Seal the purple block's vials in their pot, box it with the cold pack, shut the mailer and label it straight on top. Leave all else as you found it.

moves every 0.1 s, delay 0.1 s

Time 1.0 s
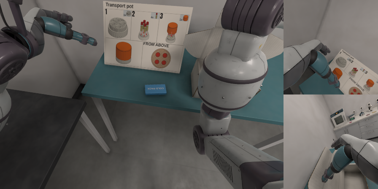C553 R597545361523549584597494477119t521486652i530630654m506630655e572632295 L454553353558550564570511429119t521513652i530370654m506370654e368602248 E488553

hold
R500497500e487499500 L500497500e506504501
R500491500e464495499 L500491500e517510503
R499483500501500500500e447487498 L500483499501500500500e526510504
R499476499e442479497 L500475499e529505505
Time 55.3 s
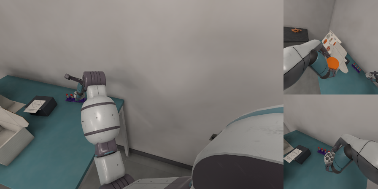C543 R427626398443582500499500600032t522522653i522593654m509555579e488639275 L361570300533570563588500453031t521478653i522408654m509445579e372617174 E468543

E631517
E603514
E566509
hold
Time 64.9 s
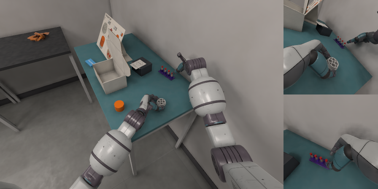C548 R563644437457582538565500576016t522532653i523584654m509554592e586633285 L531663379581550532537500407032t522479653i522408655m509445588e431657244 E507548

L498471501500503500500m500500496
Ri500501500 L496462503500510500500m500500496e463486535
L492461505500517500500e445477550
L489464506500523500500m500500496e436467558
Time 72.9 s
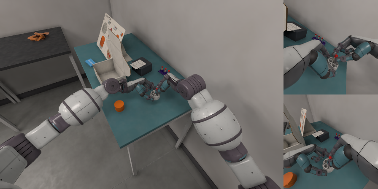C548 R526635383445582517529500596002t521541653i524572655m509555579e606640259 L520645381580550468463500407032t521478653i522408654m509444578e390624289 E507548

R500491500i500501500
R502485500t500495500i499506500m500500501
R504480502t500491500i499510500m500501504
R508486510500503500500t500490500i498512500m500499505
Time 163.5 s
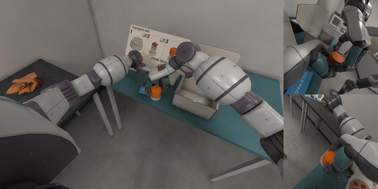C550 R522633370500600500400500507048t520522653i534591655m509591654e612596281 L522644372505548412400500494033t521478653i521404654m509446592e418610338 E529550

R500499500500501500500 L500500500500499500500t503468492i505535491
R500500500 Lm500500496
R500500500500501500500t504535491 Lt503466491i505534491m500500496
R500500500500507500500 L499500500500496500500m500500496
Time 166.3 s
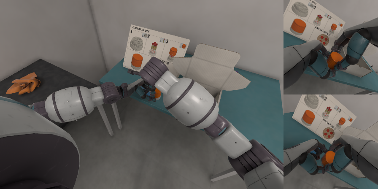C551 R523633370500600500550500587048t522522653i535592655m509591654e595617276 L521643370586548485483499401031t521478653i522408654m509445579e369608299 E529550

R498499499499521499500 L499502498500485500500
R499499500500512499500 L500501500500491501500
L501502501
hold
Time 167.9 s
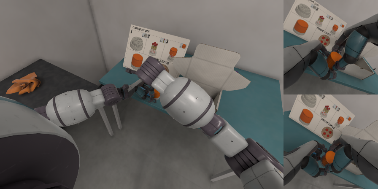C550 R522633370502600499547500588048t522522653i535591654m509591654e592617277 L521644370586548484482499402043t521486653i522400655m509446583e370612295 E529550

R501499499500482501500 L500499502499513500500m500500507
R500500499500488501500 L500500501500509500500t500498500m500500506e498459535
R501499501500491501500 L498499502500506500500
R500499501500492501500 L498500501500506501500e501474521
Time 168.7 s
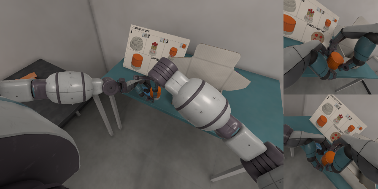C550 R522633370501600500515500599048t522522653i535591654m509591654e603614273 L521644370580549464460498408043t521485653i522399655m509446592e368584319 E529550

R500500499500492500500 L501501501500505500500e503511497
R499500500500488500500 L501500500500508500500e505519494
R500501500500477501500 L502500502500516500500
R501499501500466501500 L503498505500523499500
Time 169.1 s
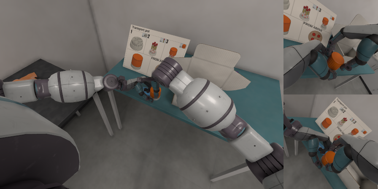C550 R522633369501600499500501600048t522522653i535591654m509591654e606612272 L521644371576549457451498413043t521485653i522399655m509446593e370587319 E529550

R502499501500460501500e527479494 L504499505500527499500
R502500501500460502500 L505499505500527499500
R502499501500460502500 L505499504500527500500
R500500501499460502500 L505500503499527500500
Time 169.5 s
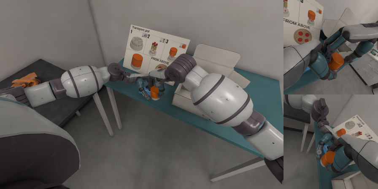C550 R522633370502600500442501582048t522522653i535591654m509591654e617604271 L521644372553548430421499439043t521485653i522399655m509446593e384603323 E529550

R500499501499460502500 L505500503500528500500
R500500501499460502500t501535491m500484495 L506500503500528500500
R501500501499460502500 L506500502500528501500
R501499501499462501500 L506500502500526501500
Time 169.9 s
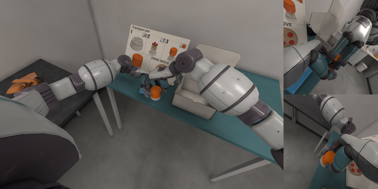C550 R522633370501600500410501545048t521522653i535591654m509591654e618598275 L522644372528548417405500468043t521485653i522399655m509446593e399607331 E529550

R499498501500469501500 L505499501500521501500
R499499500500478501500 L503500501500515501500
R499499500499488500500 L501500500501508502500
L500500500501503501500
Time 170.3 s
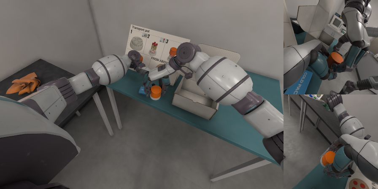C551 R522633370499600501400499507048t521522653i535591654m509591654e613595281 L523644372506548412400500494043t521485653i522399655m509446593e415607339 E529550

hold
hold
hold
R500500500500501500500 Lt500499500i500501500
R500500500500502500500t504535491i497481496 L500500500500499501500t500496500i500504500
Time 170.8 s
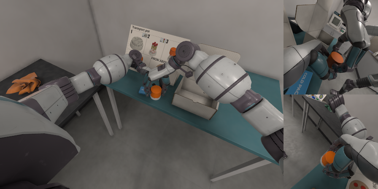C550 R522633370500600500400500505048t521522653i535591654m509591654e612594282 L523644372504548413400500495043t521485653i522399655m509446593e417607341 E529550

Lt500495500i500505500
L500500500500499500500t500495500i500505500
Lt500496500i500505500
Lt500496500i500505500
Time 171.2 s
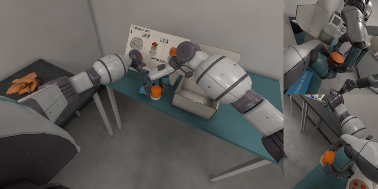C550 R522633370500600500400500507048t521522653i534592655m509591654e612595282 L523644372505548413400499494036t521481653i522404655m509446593e416607340 E529550

R500500500500501500500 Lt500496500i500505500m500500499
Lt501483497i502517497m500500496
Lt502470493i504529493
Lt503467492i505532492m500500496
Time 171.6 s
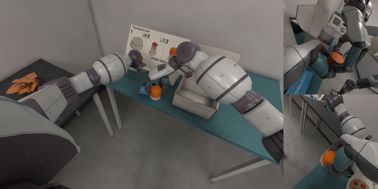C550 R522633370500600500400500508048t521522653i534592655m509591654e612595282 L523644372505548413400499494033t521479653i521406655m509446592e416607340 E529550

Lt503465491i505534491m500500496
R500500500500502500500 L500500500500499500500m500500496
R500500500500507500500 L499500500500495500500m500500496
R500499499500515500500 L498499500500490500500m500500496
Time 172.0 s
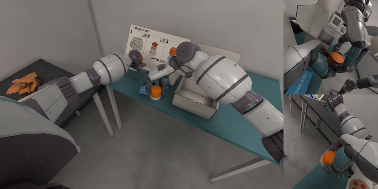C550 R522633370500600500400500510048t521522653i534591655m509591654e613595281 L523644372506548413400499493031t521478653i522407654m509445586e415607340 E529550

R500499499500524500500 L496499499500483500500e465498486
R500499499500531500500 L495499498500479500500m500500496
R499500499500535500500 L494500498500476500500
R500499499501536499500 L495500498500475500500
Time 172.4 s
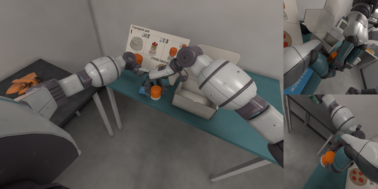C550 R522633370500600499410500543048t521522653i534591655m509591654e618598275 L522644372526548416405499470031t521478653i522407654m509445581e400606332 E529550

R500500499501536499500 L495500498500475500500m500499498
R500500499501536500500 L495500498500475500500
R500500499501536500500 L495500497500475500500
R499499499501536499500 L496500497500476500500e463482480
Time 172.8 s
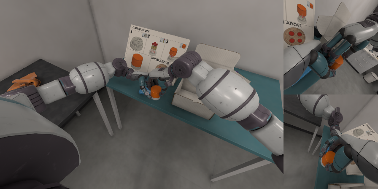C550 R523633370500600499437501578048t521522653i534591655m509591654e618601272 L521643372549549428418498443031t521478653i522407654m509445579e387604325 E529550

R499499499500536499500 L496500497500476500500e467478484
R499500500500535499500 L497501497500476500500e471475488
R499500500500530499500 L497501497500480500500
R499499499500523498500 L498501498500484500500
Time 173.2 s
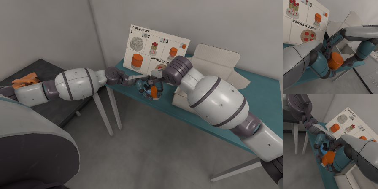C550 R523633370499600499482500598048t521523653i534592655m509592654e613608271 L521643371570549447441498420032t521478653i522408654m509444578e374596318 E529550

R499499499500519498500 L499502499500486500500
R500499500500518498500e486504509 L500501498501488500500e492474509
R499499500500515499500 L502500496500492500500e495496498
R499499499500512499500 L501500497500493500500e497521482
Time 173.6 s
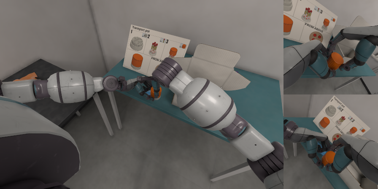C550 R523633370500600500511500599048t521523653i534592655m509592654e606612273 L521643371579549463458499409032t521478653i522408654m509444578e368585319 E529550

R499499499500510499500 L500501498500493500500
R499498500500510499500t506535491 L498501500500492500500
R499499500500510499500 L499501500500492500500
R499501500500510500500 L499503500500493501500e503531474
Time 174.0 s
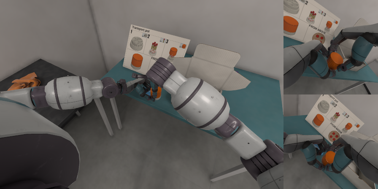C550 R523633370500600500526500596048t521522653i534591655m509592654e602613275 L521643370582548470467499406032t520478653i522408654m509444578e367594311 E529550

R499500500500511500500 L500502500500492501500e504529474
R500499500500519499500 L501501498500487501500e510545459
R499499500499527499500 L500502497500482500500t505465491e519562441
R498500499499528499500 L498503496500481500500e524563438
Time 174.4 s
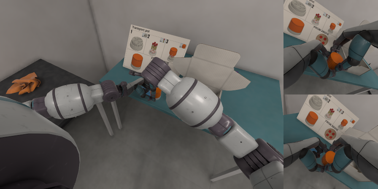C551 R523633370500600500544500590048t522522653i534592655m509591654e597615277 L521643370585549480478499402032t521478653i522408654m509444578e369607300 E529550

R498499499500523499500 L498501498500483500500e526552448
R499500499500514499500 L500501499500489501500
R500500500 L501502501
L501501502
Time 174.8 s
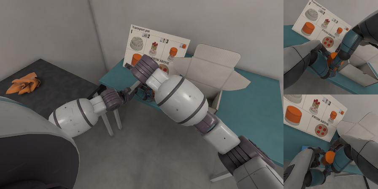C550 R523633369500600500569500572048t522522653i534592655m509591654e587617280 L520643369588548499499498400032t522478653i522408654m509444578e377626280 E529550

hold
hold
R499499499499499500500 Lt502478496i503520496
R499499500499498500500 L500501501500501500500t500496500i500504500
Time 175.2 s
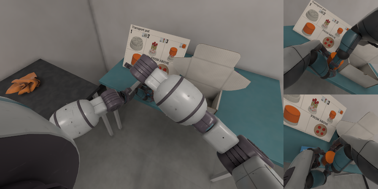C550 R523633369501600500570500571048t522522653i534592655m509591654e586617280 L520643369587548499500499400032t522478653i522408654m509444578e377627279 E529550

R499500500500498500500 Lt500501500i500499500
R499500500500497500500 L501502502500502501500
R499500499500491500500t502535491 L501502502500506501500i500499500
R500499500500484501500e519493494 L501500503500511500500t500500499
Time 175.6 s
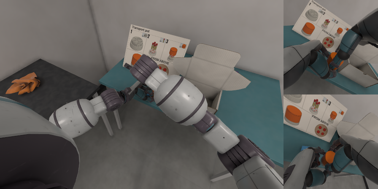C550 R522633369501600499567500574048t523522653i534592655m509591654e588616280 L520643370587549497498499400036t522481653i521406655m509444578e375623283 E529550

R501500500500480501500 L501500503500514500500t500503500i500496500e480455545
R502499500500477501500 L501500504500516500500t500506500i500492500m500501506e482449549
R502501500499476501500 L501501503499516500500t499506500m500502509e486443554
R502499500500480501500 L500498503499514500500t499502500i500497500m500501511e490445550
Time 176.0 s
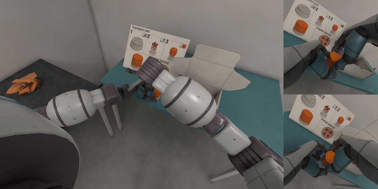C550 R522633370501600500547500588048t522522653i534592655m509591654e596614278 L521644370586549483481499402040t522484653i521402655m509445580e370611297 E529550

R500500500500486501500 L499499502499510500500
R500500500500490501500 L498500502500507500500t500498500m500499505
R500498501500491501500 L499499501500507500500e500469525
R501499500500491501500 L501499499500507500500
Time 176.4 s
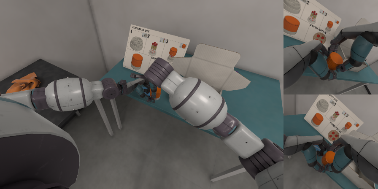C550 R522633369501600499526500597048t522522653i534592655m509591654e602612275 L521643370582549470467499406044t521486653i521399655m509446591e367593312 E529550

R501500500500491501500 L501500501500506500500e504472524
R501500500500492501500 L500501503500505500500m500500501e504479518
R501499500500492500500 L499501505500505501500e503494507
R500499500500492500500 L500500502499506500500e503509497
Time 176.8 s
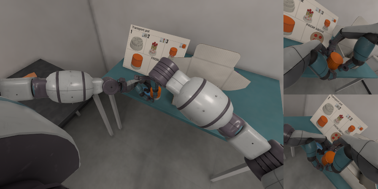C550 R522633370501600499514501599048t522522653i534592655m509591654e605611274 L521643371579549464459499409043t521485653i521399655m509445592e368582321 E529550

R499500499500487501500 L500500500499509500500
R500501500500475501500 L502499502500516499500
R501500501500465501500 L504499503500523499500
R502500501500461501500 L505499504500527499500
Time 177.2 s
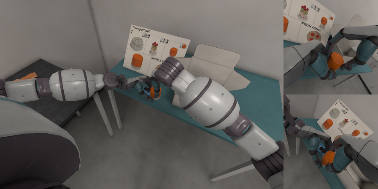C550 R523633370501600499493501600048t522522653i534592655m509591654e610609273 L521644372574549453447498415043t521485653i521399655m509445593e372590320 E529550

R502499501500460502500 L505499505500528500500
R501500501500460502500 L504499505500527500500
R501499501500460502500 L505499504500527500500
R500500501499460502500 L505500503500527500500e547510529
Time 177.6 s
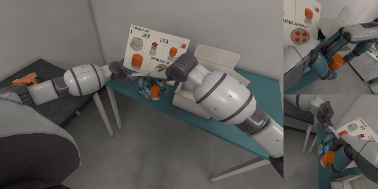C550 R523633370501600500441501581048t522522653i534592655m509591654e618601272 L522644372552548430420499440043t521485653i521399655m509445593e385601325 E529550

R500500501499459502500 L506500502500528501500e550506531
R500500501499459501500 L506500503500528501500e552504530
R500500501499463501500 L506500502500526501500e551502527
R500498501499470501500t501535491 L504500501500521501500
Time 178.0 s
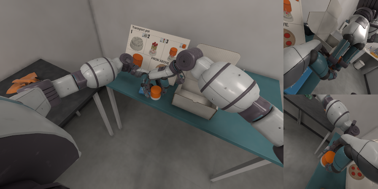C550 R522633370501600501405500530048t522522653i534592655m509591654e616594279 L522643372520548414402500478043t521485653i521399655m509445593e408605338 E529550

R500499500499479501500 L503499501500515501500
R499499499499489500500
hold
hold
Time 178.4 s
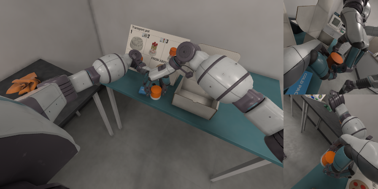C550 R522633370499600500400499506048t521522653i534591655m509591654e613593282 L523643372505548412400500495043t521485653i521399655m509445593e416605341 E529550

hold
hold
R500500500500501500500 Lt500499500i500501500
R500500500500502500500 L500500500501499500500t500495500i500504500
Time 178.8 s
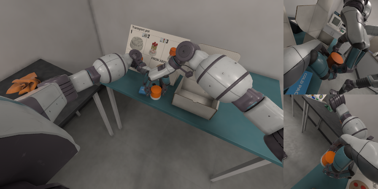C550 R522633370500600500400500506048t521522653i534591655m509591654e613592283 L523643372504548412400499495043t521485653i521399655m509445593e416605342 E529550

Li500505500
Lt500495500i500505500
Lt500496500i500505500
Lt500501500i500505500
R500500500500501500500 Lt500496500i500505500
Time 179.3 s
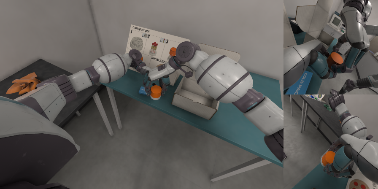C550 R522633370500600500400500507048t521522653i534591655m509591654e613593282 L523643372505549413400499494035t521480653i521405655m509445593e416605342 E529550

Lt501482497i502517497m500500497
Lt502469494i504528493m500501496
Lt503466492i505532491m500501496
L500500500500499500500t503465492i505534491m500500496
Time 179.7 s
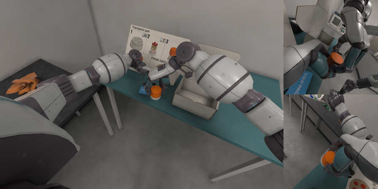C550 R522633370500600500400500508048t521523653i534592655m509591654e613593282 L523643372505549413400499494032t521479653i522407654m509446590e416605342 E529550

R500500500500501500500t504535491 Lt503465491m500500496
R500500500500507500500 L498500500500495500500m500500496
R500499500500515500500 L497500499500490500500m500500496
R500499499500525500500 L496500498499483500500
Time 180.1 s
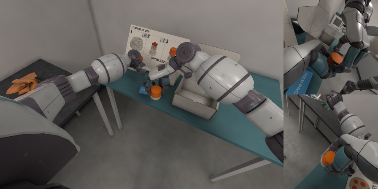C551 R522633370500600499401500514048t521522653i534591655m509591654e614593281 L523643372509549413401499490031t521478653i522407655m509446585e414605341 E529550

R500499499501531500500 L495499498500479500500m500500496
R499499499501528500500 L495500498500480500500
R499499500501522500500 L496500499500485500500
R500500501501512500500 L499501499500491500500m500499498
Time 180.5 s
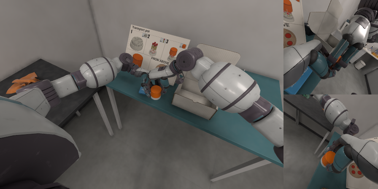C550 R522633370500600500415500552048t518523653i534591655m510592655e619596276 L522643372531549418407499464030t520477653i521407655m509446580e399605333 E529550

Rt508535491
L501501500
R500499501500501500500
R500499500t509535491 Lt507467492m500499500
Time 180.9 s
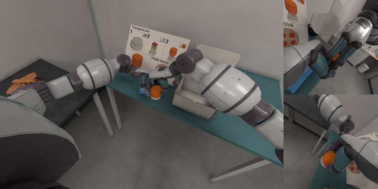C550 R522633370500600500417500555048t518523653i535591655m510592655e619596274 L522643372533549419408499461031t519477653i521407655m509445579e397604332 E529550

hold
R500499500500503501500 L499501499500497500500e494497498
R500499500500507501500 L499501499500494500500e489496496
R500499500500510500500t510535491e503500497 L499500499500492500500
